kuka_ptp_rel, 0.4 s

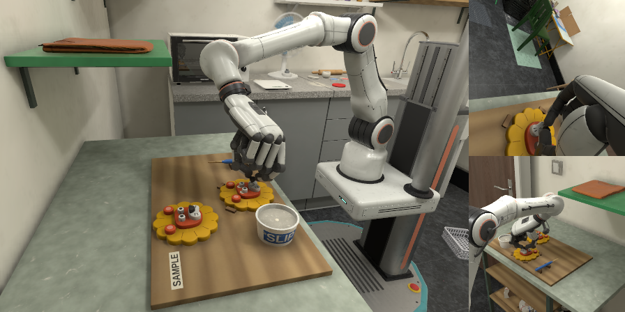R joints -14 24 81 8 102 -161, 571 276 54, 19 18 -97, -67 74 1, 0, tips 25 51 155, 26 80 157, 9 64 89, -14 61 79, -31 60 72. Torso joints 326. Base. Camera 745 836 391, -20 -88 -43, -98 21 4

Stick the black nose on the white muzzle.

PTP_REL {A1 -0.08, A2 1.63, A3 -1.45, A4 -1.33, A5 2.03, A6 -2.19}
GRIP(0.0)
